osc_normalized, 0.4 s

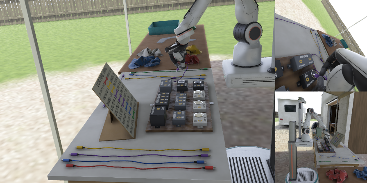R 431 20 172, -19 -22 -96, 54 -84 9, 0, tips 26 53 154, 26 79 157, 9 64 89, -14 61 79, -31 59 72. Base. Camera 318 1668 687, 21 -91 -36, -98 -18 -11

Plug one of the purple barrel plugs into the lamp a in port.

[-0.341, 0.323, -0.196, -0.135, 0.258, 0.347, 1.00, 0.000, 0.000, 0.000, 0.000, 0.000, 0.000, 0.000, 0.000, 0.000, 0.000, 0.000, 0.000, 0.000, 0.000, 0.000, 0.000, 0.000, 0.000]
